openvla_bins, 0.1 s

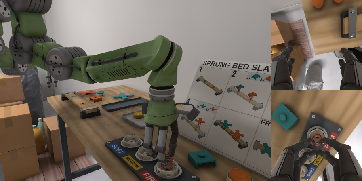R 68 164 540, 3 97 24, -50 22 -84, 25, tips 19 -19 146, 18 23 146, -18 9 143, -18 -9 143. L -538 -48 1351, 3 97 23, 31 21 -93, 126, tips 18 74 147, 18 -74 147, -18 -74 147, -18 74 147. Base. Camera 347, -3 -97 -24

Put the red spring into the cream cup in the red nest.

128 130 129 128 128 128 22 127 128 129 128 127 127 128 128 128 128 128 128 128 128 128 128 128 128 255 128 128 128 128 128 128 128 128 128 128 128 128 128 128 128
